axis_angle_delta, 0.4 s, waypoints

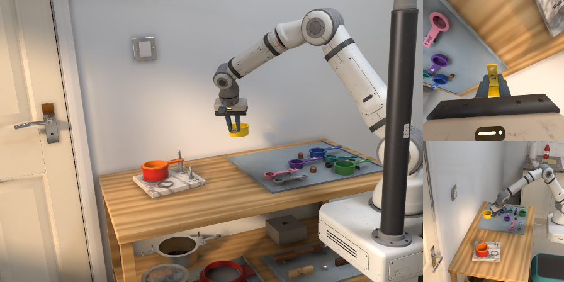R 620 256 170, 35 -25 -90, 57 82 -1, 19. Base. Camera -833 854 571, 91 -32 -27, -34 -94 -6

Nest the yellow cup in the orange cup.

position: 0.6 4.3 0.6; rotation: 0.01 0.00 1.00 25.1; gripper: 1.1
base: 0.0 0.0 0.0
